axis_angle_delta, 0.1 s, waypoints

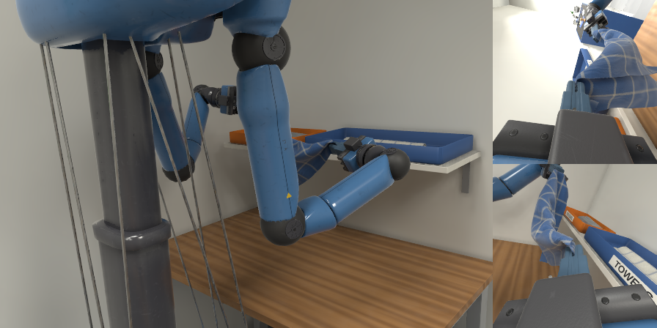R 473 -124 401, 33 94 5, 79 -30 54, 2. L 479 193 522, 16 -98 -14, -4 14 -99, 2. Camera -565 -805 623, 69 69 -20, 70 -71 -5

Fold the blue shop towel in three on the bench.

right position: 0.4 -0.5 3.0; rotation: -0.50 -0.81 -0.31 8.2; gripper: 0.0
left position: -0.5 0.9 -2.0; rotation: -0.40 0.03 0.92 3.3; gripper: 0.0
